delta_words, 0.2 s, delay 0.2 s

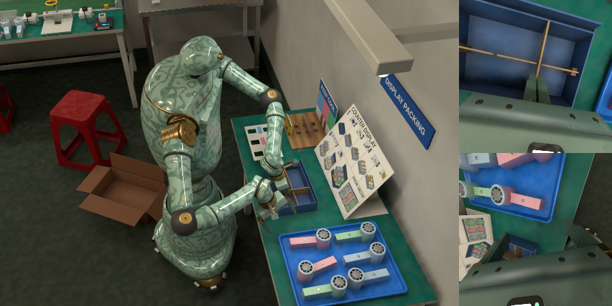R 165 1367 991, 42 91 -1, -80 37 -48, 110. L 208 1444 1197, 34 94 6, 17 0 -98, 2. Base. Camera 1489, -2 71 70, 100 2 0

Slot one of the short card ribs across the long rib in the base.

R right 0 L left 1 down 11 near 1 tipaway 0 close 2 B500500500
